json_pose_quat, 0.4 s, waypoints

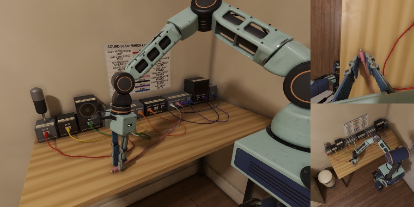R 356 410 32, -7 17 -98, 94 34 0, 23. Base. Camera -136 512 437, 83 -43 -36, -46 -89 -2
{"arm": {"position": [0.356, 0.410, 0.032], "rotation": [0.076, -0.572, -0.815, -0.050], "gripper": 0.023}, "base": [0.000, 0.000, 0.000]}

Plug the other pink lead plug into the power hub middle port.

{"arm": {"position": [0.356, 0.411, 0.022], "rotation": [0.075, -0.572, -0.815, -0.052]}}
